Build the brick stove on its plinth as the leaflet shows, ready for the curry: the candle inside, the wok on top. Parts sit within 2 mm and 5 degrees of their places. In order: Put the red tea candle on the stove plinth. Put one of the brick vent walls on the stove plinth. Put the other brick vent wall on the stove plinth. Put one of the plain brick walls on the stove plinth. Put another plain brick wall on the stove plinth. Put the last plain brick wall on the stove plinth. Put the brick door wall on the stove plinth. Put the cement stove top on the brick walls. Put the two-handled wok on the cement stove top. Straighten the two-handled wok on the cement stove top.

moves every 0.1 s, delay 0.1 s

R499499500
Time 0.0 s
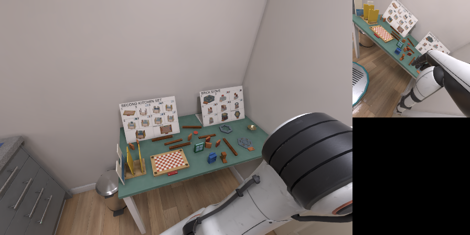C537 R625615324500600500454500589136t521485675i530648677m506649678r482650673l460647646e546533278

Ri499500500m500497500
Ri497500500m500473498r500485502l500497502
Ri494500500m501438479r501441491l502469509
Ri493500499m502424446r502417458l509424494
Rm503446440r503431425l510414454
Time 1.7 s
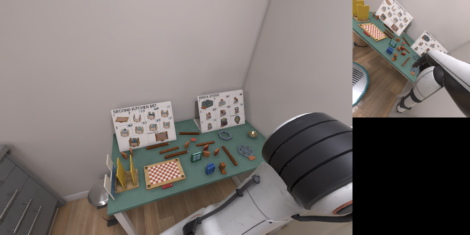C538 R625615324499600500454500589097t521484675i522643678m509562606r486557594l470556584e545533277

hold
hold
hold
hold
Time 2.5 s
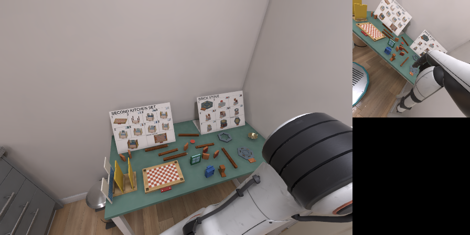C537 R626615324500600500454500589097t521484675i522643678m509562606r486557594l470556584e546533278

R491498516500506500500t500511501i500491500
R485497528499511499500t500514501i500492499
R481497537499515499500t500513500i500494498
R477497543499518499500t500512500i500493499
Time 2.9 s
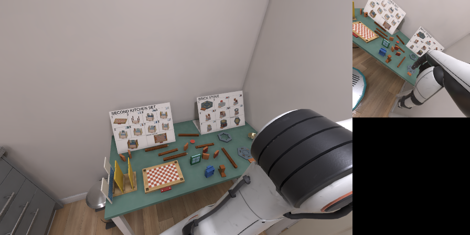C537 R620614335499600498469501595076t522499677i522632678m509562606r486557594l470556584e538531278

R475497544499519499500t500513500i500488500
R474498544499519499500t500513500i500487500
R474499543499518498500t500512500i500487500
R474501543500518498500t500510500i500488500
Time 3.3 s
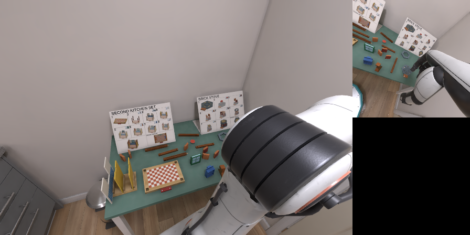C538 R610614354498600494497506600053t522515677i522617678m509562606r486557594l470556584e528530277

R473502543500519498500t500509500i500495500
R473504541500518498500t500503500i500496500
R472505540500518498500t500502500
R472507538501517498500i500497500
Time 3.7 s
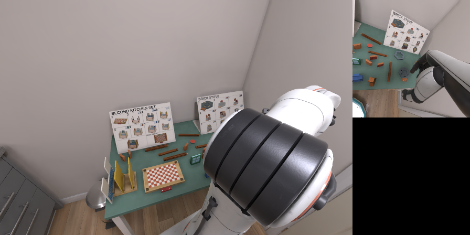C538 R598616372498600491525509596042t522522677i522610678m509562606r486557594l470556584e523530275

R473509536501516498500i499500500
R473511535501516498500t500504500i500496500
R473514535502515499500t500501500i500501500
R472516535502515500500i500501500
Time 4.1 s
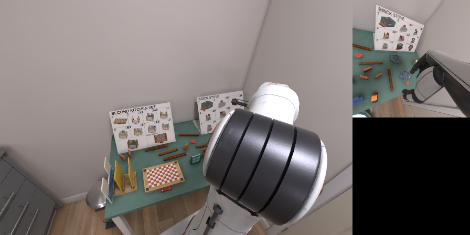C538 R587621388497600492548509588039t522525677i522607678m509562605r486557594l470556584e523530277

R471518534501516500500
R470520534501516500500
R469522533501516500500
R468525532501517499500
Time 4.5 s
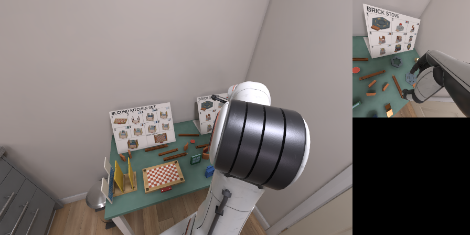C538 R572632404494600493570509571041t522524677i522609678m509562605r486557594l470556584e526531287

R467527531501518499500
R466529529501518499500
R466530527501518498500
R467531525501518497500
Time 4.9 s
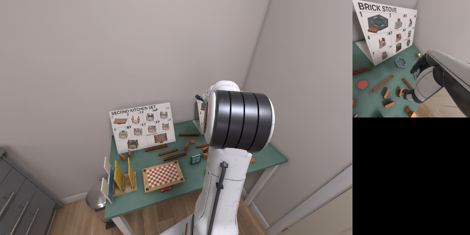C538 R559643415495600495585507552041t522524677i522609678m509562605r486557594l470556584e525535303

R467531523501518497500
R467532521501518498500
R467533519502518498500
R467535517502518498500
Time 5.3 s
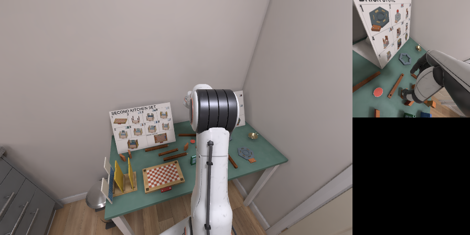C538 R543659426499600498598502522041t522524677i522609678m509562605r486557594l470556584e519544322

R467536516502518498500
R470538514502517498500
R474539511501515498500
R482533507501510499500
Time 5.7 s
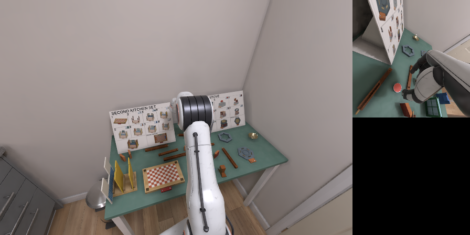C538 R532674432502600500600498499041t522524677i522609678m509562605r486557594l470556584e511559338

R493523503500504500500
R499511500500501501500
hold
hold
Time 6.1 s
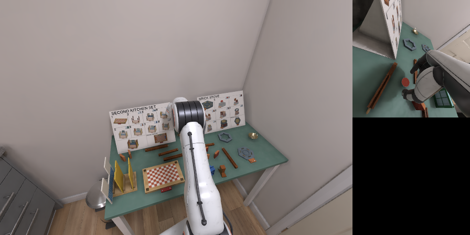C538 R530681433502600500600498494041t522524677i522609678m509562605r486557594l470556584e510564342

hold
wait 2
R500498498
hold
hold
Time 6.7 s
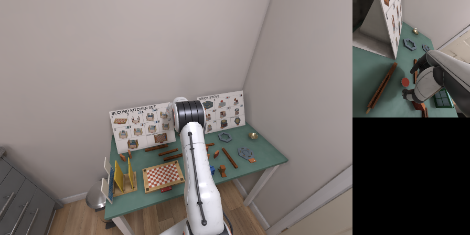C538 R530681433502600500600498495041t522524677i522609678m509562605r486557594l470556584e510564342

hold
R501508500
R501516500
R501517500
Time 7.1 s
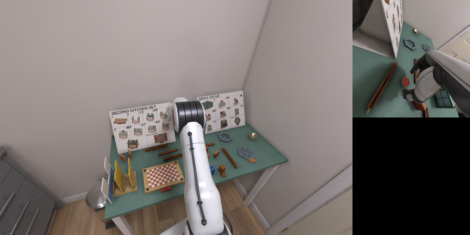C538 R530685433502600499600498495041t522524677i522609678m509562605r486557594l470556584e510566343

R500511500
R500508499
R500505499
R500502499
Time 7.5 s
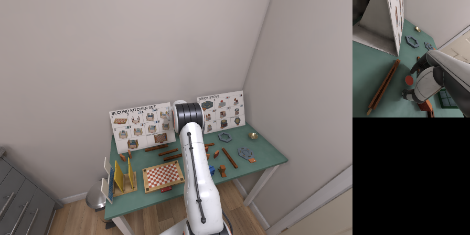C538 R530689433502600500600498495041t521524677i522609678m509562605r486557594l470556584e510568345

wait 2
Rt500506500i500495500
R500499499t500512500i500489500
Rt500513500i500488500
Rt500512500i500488500
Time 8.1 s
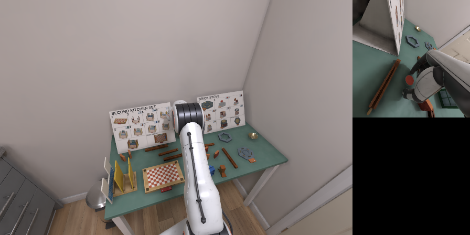C538 R530689433501600500600499495030t521531677i522602678m509562605r486557594l470556584e510568345

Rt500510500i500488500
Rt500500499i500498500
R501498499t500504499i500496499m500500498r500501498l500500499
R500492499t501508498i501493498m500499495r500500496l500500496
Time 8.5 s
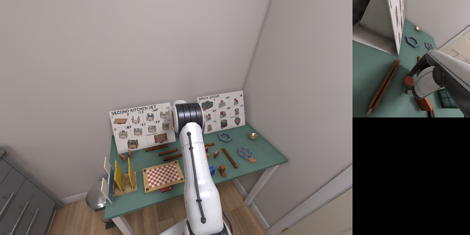C538 R530689433502600500600498495019t521538676i522594678m509562605r486557594l470556584e510568345

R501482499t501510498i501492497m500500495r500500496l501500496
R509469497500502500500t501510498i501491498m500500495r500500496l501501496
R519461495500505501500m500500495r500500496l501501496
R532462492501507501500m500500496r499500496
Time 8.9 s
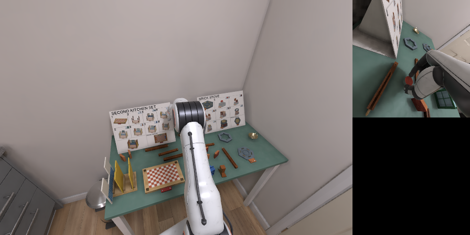C538 R533679432502600500600498493006t522546675i523586676m509562599r486557588l470557580e512562340

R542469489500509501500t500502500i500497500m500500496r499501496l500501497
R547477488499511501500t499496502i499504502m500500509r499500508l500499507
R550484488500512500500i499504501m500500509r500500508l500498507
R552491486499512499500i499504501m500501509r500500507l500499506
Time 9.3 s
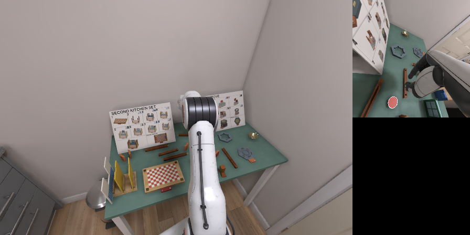C538 R551666428500600501598501478006t522547676i523586677m509561601r486557590l470556581e521557337

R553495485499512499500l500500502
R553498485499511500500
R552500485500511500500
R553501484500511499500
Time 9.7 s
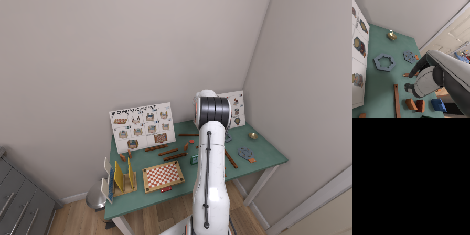C538 R577665422499600500591501460010t521544676i522588678m509562606r486557594l469556585e531558337

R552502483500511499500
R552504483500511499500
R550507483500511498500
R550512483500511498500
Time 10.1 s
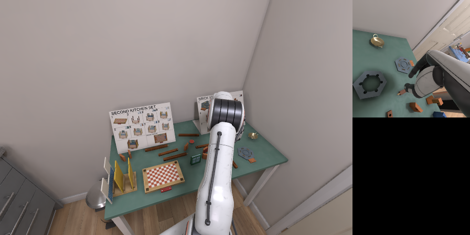C538 R597667416499600500584501446010t521544676i522588678m509562606r486557594l469556585e542562338

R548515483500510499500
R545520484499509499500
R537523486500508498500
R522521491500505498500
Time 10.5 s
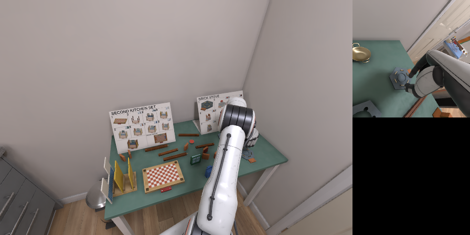C538 R618675409500600499575500434010t521544676i522588678m509562606r486557594l469556585e552571341

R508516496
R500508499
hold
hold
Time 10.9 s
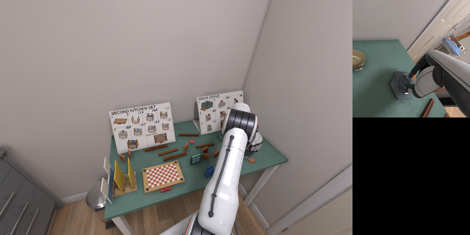C538 R622681407501600499573499432010t521544676i522588678m509562606r486557594l469556585e554573342

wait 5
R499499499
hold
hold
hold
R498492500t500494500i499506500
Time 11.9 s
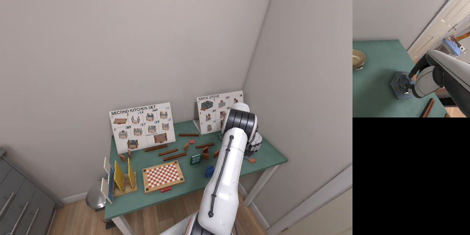C538 R622681407501600499574498432010t521544676i522588678m509562606r486557594l469556585e553573342

R495483501t500488500i499512500
R484475505501498500500t500484500i499517500
R471472509501497501500t500485500i500515500
R460475512500496501500
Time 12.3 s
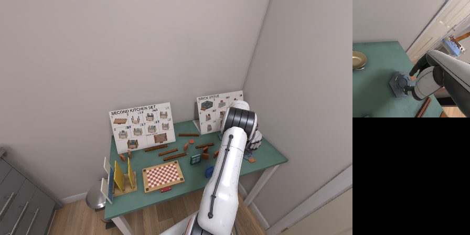C538 R617673409501600500575499434030t521531676i521603678m509562606r486557594l469556585e549567340

R454482514500495500500
R451489515500494500500
R451494515499494501500
R451497514499494501500
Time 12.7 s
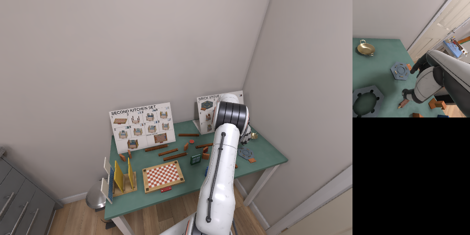C538 R597666416501600500580499440040t521524676i522609678m509562606r486557594l469556585e539563340

R450498514500494501500
R450499514500494501500
R450500513500493501500
R449501512500493501500
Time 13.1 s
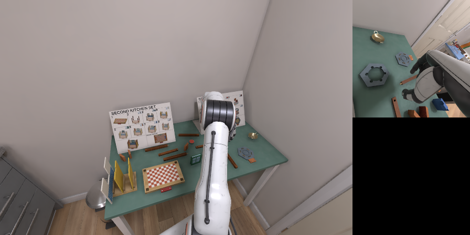C538 R575666423501600499585499448040t521524676i522609678m509562606r486557594l469556585e529562341

R450501511500493501500
R449503511500493500500
R449505511501493500500
R451508510501493500500
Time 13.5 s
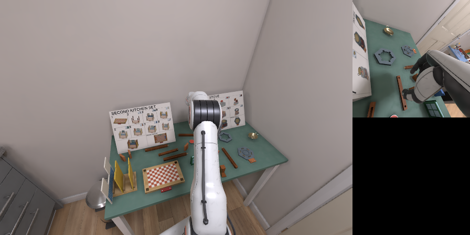C538 R552668428501600499590498457040t521524676i522609678m509562606r486557594l469556585e519564343

R452512509500493500500
R456518507500493500500
R463523506500494500500
R479522503500496500500
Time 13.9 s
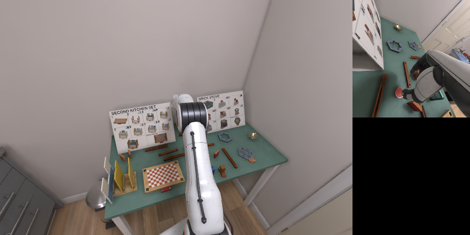C538 R530676432503600499595497468040t521524676i522609678m509562606r486557594l469556585e510569346

R493517501
R501508499
hold
R501498499
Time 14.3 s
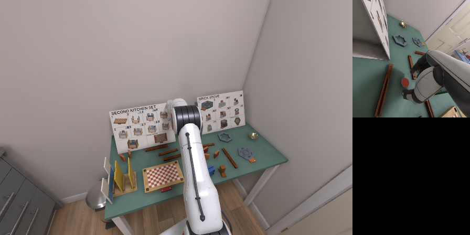C538 R529681432503600499595497469040t521524676i522609678m509562606r486557594l469556585e509571347

hold
R500501499
R499508500
R499515500
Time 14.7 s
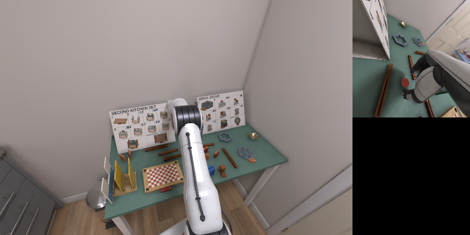C538 R528682433503600499595497469040t521524676i522609678m509562606r486557594l469556585e509572348

R499516500
R500512499
R500507499
R500504499
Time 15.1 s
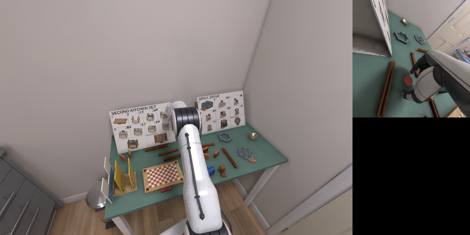C538 R528688433503600499595497469040t521524676i522609678m509562606r486557594l469556585e508575349

R500502499
hold
hold
Rt500507500i500495500
R501499499t500512500i500489500
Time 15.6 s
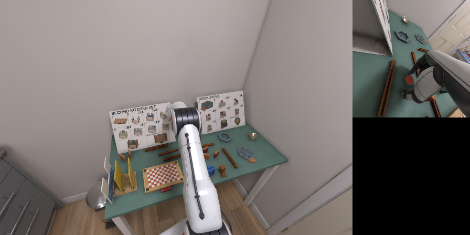C538 R528689433503600499595497469039t521525676i522608678m509562606r486557594l469556585e509575349

Rt500513500i500489500
Rt500511500i500489500
Rt500510500i500489500
Rt500501500i500498500m500500499
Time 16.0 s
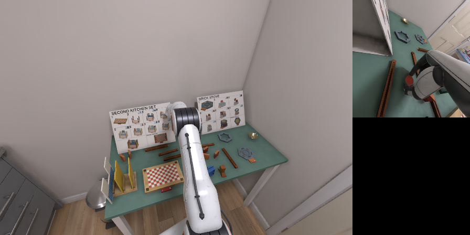C538 R528688433503600499595497469018t521539677i522594678m509562606r486557594l469556585e509575349

Rt501504499i501496499m500500497r500500497l501500498
Rt501507498i501492498m500499495r500500496l501501496
Rt501508498i501492498r500500496
R500500499t501509498i501491498m500500495r500500496l501501496
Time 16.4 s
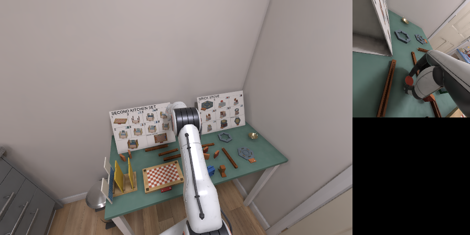C538 R528689433503600499595497469016t521540676i522593678m509561601r486557590l470556581e509575349

Ri501491498m500500495r500500496l501501497
Rt501509498r500501496l501501497
Rm500500496r500501496l500501497
Rm500500496r500501496l500501497
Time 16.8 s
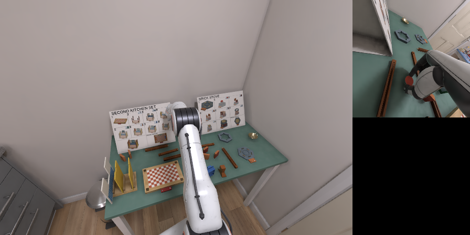C538 R528689433503600499595497469016t521540676i522593678m509562596r486558585l470558577e509575349

R501496499
R501489499m500500496r499501497l500501497
R500483499
R500481499m500501497r500502498l500501497
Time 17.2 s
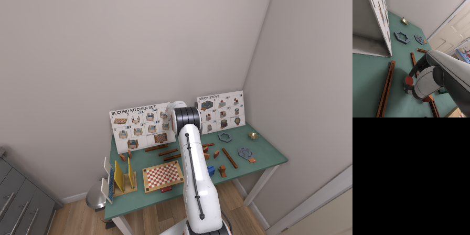C538 R528684433503600499595497469016t521540676i522593678m510562591r486559581l469559573e509573348

R500486499
R500493499m500502499r500502498l500500499
hold
hold
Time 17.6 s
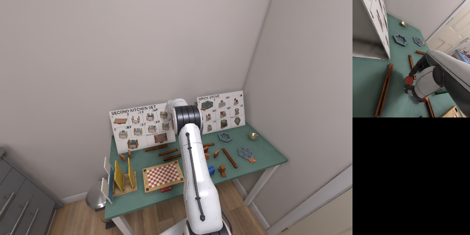C538 R528681433503600499595497469017t521540676i522593678m510564589r486561579l469559572e509572347

hold
R505494498500501500500
R512487496500502500500
R523477494501504501500
R532471492501506502500
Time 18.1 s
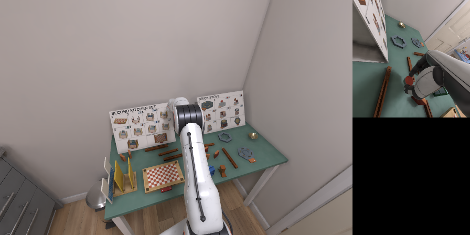C538 R534676431502600499594498466017t521540676i522593678m510564589r486561579l469559572e512568345

R540470491501507502500
R544476489500507501500
R548484488499507500500
R548491488499507500500
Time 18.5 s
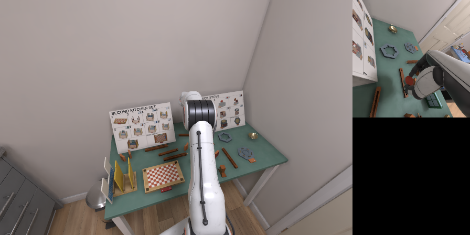C538 R553666428500600500590500457017t521540676i522593678m510564589r486561579l469559572e521562342

R549496487500507499500
R550498486500507499500
R550499486499506499500
R550500486499506499500
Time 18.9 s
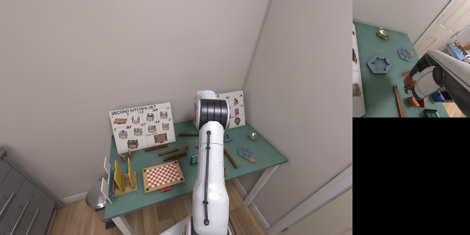C538 R574665422500600500585500448017t521540676i522593678m510564589r486561579l469559572e531562340

R549501485500506499500
R549502484501506499500
R548504484500506499500
R548508484500506499500
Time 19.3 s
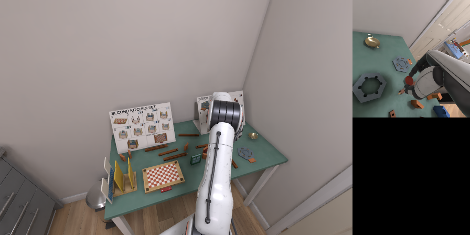C538 R596666416500600499580500440017t521540676i522593678m510564589r486561579l469559572e540564340

R546512484500506499500
R545515483500505498500
R541519484499505497500
R534522486499504497500
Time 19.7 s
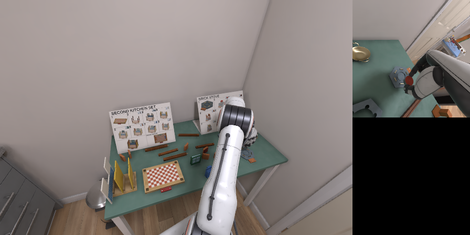C538 R616674409501600498575498434017t521540676i522593678m510564589r486561579l469559572e550569341

R520521491
R507516497
R500508500
hold
